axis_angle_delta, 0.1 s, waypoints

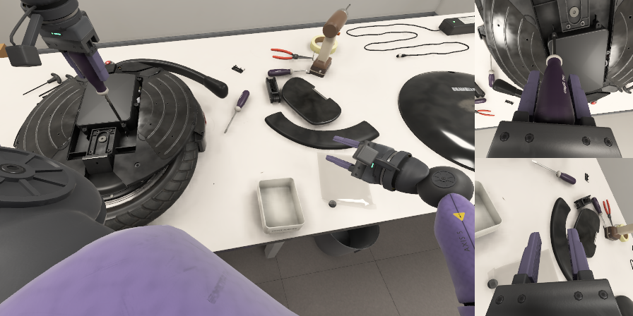R 435 39 173, 23 87 -43, 71 15 68, 30. L 241 476 289, 0 0 -100, -41 91 0, 32. Camera 92 43 571, 45 32 -84, 58 -82 0

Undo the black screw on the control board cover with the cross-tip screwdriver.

right position: 0.0 0.0 0.0; rotation: -0.16 0.98 -0.13 0.5
left position: -0.1 0.0 -0.2; rotation: 0.31 0.54 -0.78 0.7; gripper: 0.1
